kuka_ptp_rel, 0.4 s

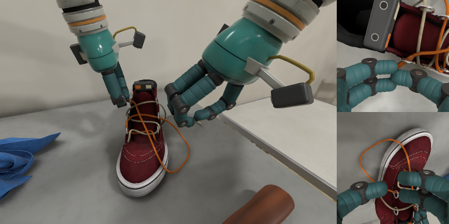R joints 87 69 -86 133 67 -50 -15, 389 -96 926, 27 38 -88, -31 90 30, 11, tips 0 -15 129, 12 14 131, -12 14 130. L joints 105 40 -100 90 97 -54 77, 515 20 910, 17 -17 -97, -98 -12 -15, 0, tips 0 6 129, 12 -3 130, -12 -3 130. Torso joints 480. Base. Head -12 30. Camera 197 -19 1059, 85 -18 -50, -21 -98 0

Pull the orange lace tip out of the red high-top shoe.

R: PTP_REL {A1 -0.04, A2 -2.74, A3 -0.16, A4 -0.37, A5 -2.45, A6 -2.15, A7 3.07}
R: GRIP(14.4)
R: SET_thumb({thumb_x 0.0, thumb_y -3.3, thumb_z -0.2})
R: SET_index({index_x 0.0, index_y 2.2, index_z 0.6})
R: SET_middle({middle_x 0.0, middle_y 1.9, middle_z 0.1})
L: PTP_REL {A1 -0.01, A2 0.11, A3 0.01, A4 0.06, A5 0.03, A6 0.01, A7 -0.07}
